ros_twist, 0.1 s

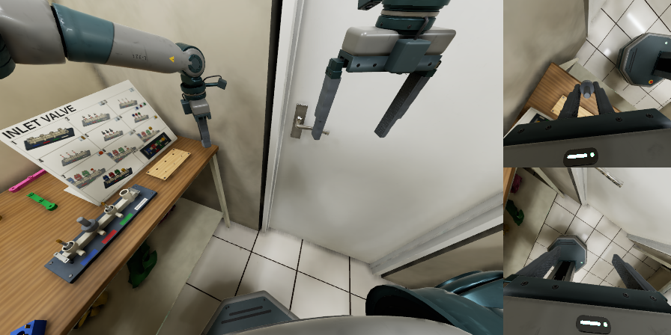R 393 -273 314, 0 0 -100, -12 -99 0, 128. L 662 59 133, 0 1 -100, -97 -26 0, 32. Base. Camera 136 -21 513, 68 -12 -72, -18 -98 0

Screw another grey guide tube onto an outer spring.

right_twist: {linear: {x: -0.004, y: 0.010, z: 0.004}, angular: {x: 0.00, y: 0.00, z: 0.00}}
right_gripper: {position: 0.128}
left_twist: {linear: {x: -0.003, y: 0.009, z: 0.002}, angular: {x: 0.00, y: 0.00, z: 0.00}}
left_gripper: {position: 0.000}
cmd_vel: {linear: {x: -0.068, y: 0.066}, angular: {z: 0.39}}
